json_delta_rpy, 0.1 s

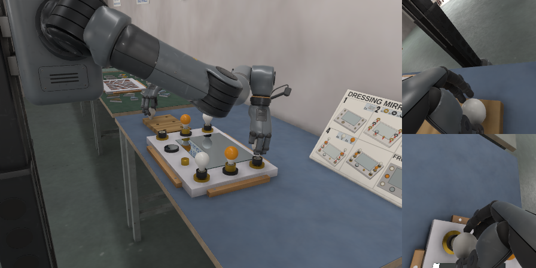R 602 -118 109, 12 39 -91, -43 -81 -40, 41, tips 15 14 123, 26 73 124, 6 70 124, -13 42 57. L 431 529 71, 5 5 -100, 74 67 7, 49, tips 17 -14 123, 26 -79 124, 6 -80 125, -13 -40 67. Base. Camera 20 -869 507, 41 84 -36, 90 -44 1

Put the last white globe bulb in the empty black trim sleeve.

{"right": {"position": {"x": 0.8, "y": 0.1, "z": 0.0}, "rotation": {"roll": -0.2, "pitch": -0.2, "yaw": 6.3}, "grip": 0.56, "thumb": {"thumb_x": 1.0, "thumb_y": -3.7, "thumb_z": 0.0}, "index": {"index_x": 1.1, "index_y": 3.1, "index_z": 0.0}, "middle": {"middle_x": 0.0, "middle_y": 7.7, "middle_z": -0.1}, "ring": {"ring_x": 0.0, "ring_y": -0.5, "ring_z": 4.4}}, "left": {"grip": 0.42, "thumb": {"thumb_x": 0.0, "thumb_y": -1.4, "thumb_z": 0.0}, "index": {"index_x": -0.1, "index_y": 1.5, "index_z": 0.0}, "middle": {"middle_x": 0.0, "middle_y": 1.7, "middle_z": 0.0}}}
